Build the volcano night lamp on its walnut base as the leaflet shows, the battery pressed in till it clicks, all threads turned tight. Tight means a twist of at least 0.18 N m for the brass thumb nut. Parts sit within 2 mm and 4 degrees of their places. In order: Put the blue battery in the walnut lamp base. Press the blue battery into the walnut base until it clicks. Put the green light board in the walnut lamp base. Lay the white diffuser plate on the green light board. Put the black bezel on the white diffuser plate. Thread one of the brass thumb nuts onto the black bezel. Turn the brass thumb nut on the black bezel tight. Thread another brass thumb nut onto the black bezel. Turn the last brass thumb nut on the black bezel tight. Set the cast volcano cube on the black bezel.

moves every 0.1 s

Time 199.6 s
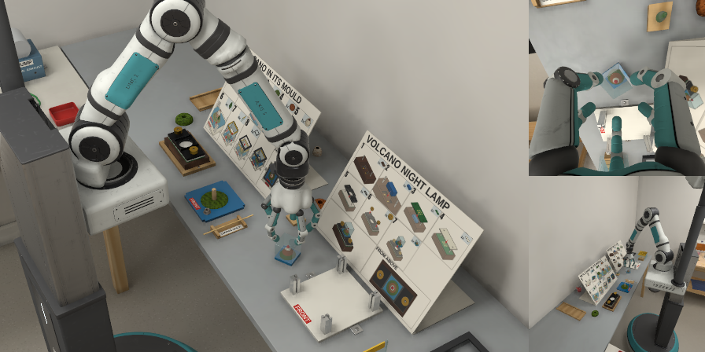C540 R517809570500600500586500449075t500454646i543486647m527536647r473536647l457486647e459663571

R499519499
R499521499
R499521500499501499500
R499519500
R499514500
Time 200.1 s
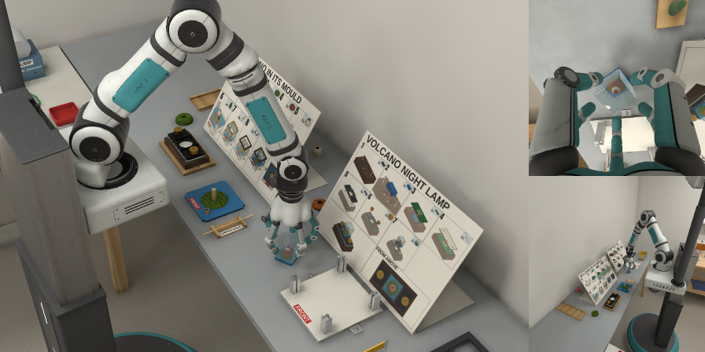C540 R517820570500600499586500448075t500454646i543486647m527536647r473536647l457486647e466669571

R499509499
hold
hold
hold
R499500500501499500500t500503500i497501500m498497500r502497500l504501500
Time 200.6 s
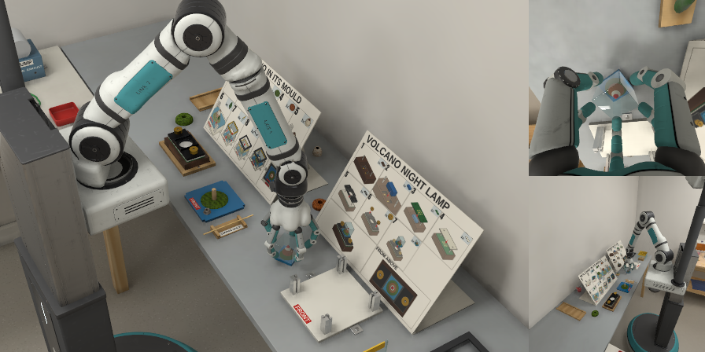C540 R517822570500600499586499448075t500454646i543486647m527536647r473536647l457486647e468670571

Rt500504500i495502500m497496500r503496500l505502500
Rt500504500m497496500r503496500l505502500
Rt500504500i495502500m497496500r503496500l505502500
Rt500504500i495501500m497496500r503496500l505502500
Rt500504500i495501500m497496500r503496500l505502500
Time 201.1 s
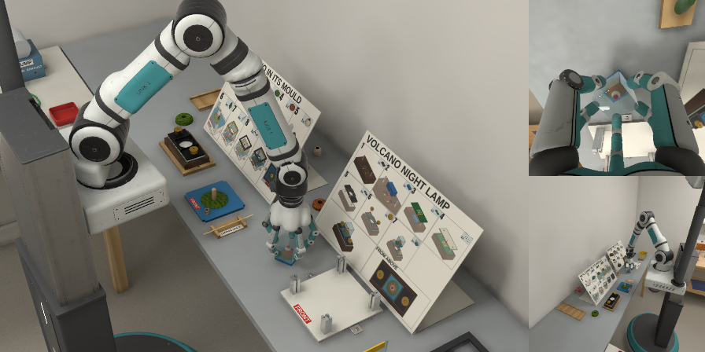C540 R517822570500600500586500449060t500461646i535488647m522530647r478530647l465489647e468670571

Rt500504500i495502500m497496500r503496500l505502500
Rt500504500i496502500m497496500r503496500l505501500
Rt500504501i495502500m497496500r503496500l505501500
Rt500499501i500500499m500499500r500500499l505501500
R499499499t500503499i495502498m497495498r503496498l505502498
Rt500507497i490503496m493491496r506491496l510503496
Rt500511495i485505494m491487493r508487494l514504493
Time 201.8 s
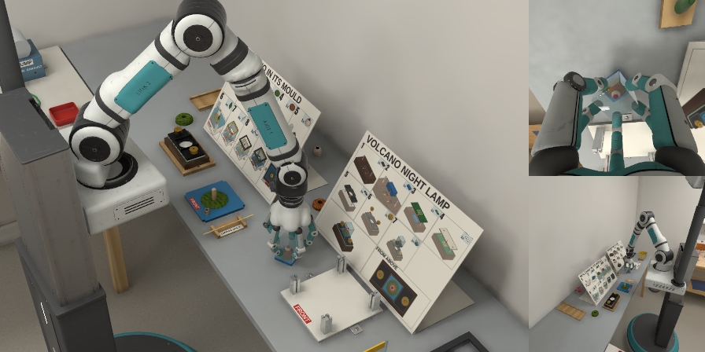C540 R517822570500600500586500449052t500465647i532490646m519527647r481527646l470490647e468670571

Rt500510496m492488494r507488495l513504494
R499497500m494489495
R499487500
R498476501500499500500i486504495
R494467508500495500500
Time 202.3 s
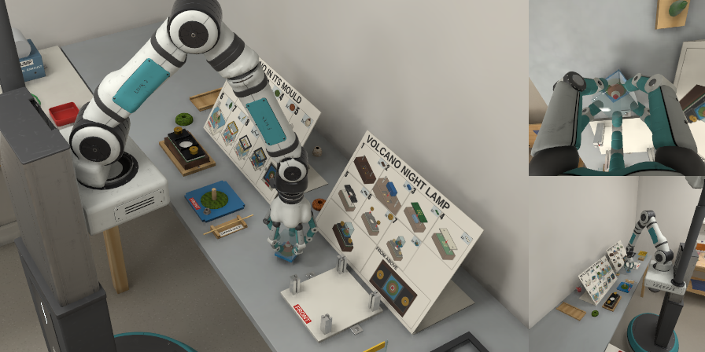C540 R517818570500600500586500449050t500465646i531490646m518526646r482526646l470491646e465667571

R487465519500491500500
R478471534500488500500m496488496r506489496
R470480545501487500500
R467486551501486501500
R466488552501486501500
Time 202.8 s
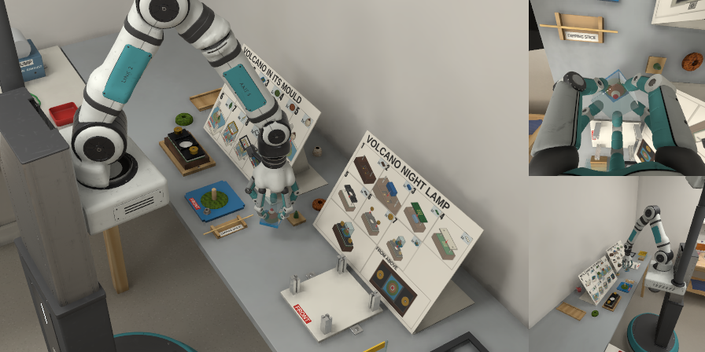C540 R505805589500600501595500469050t500465646i531490646m518526646r482526646l470491646e449657579

R466491552500486500500
R466492551501486500500
R466494552501486500500r504489495
R466495552501486501500
R466496552501486501500
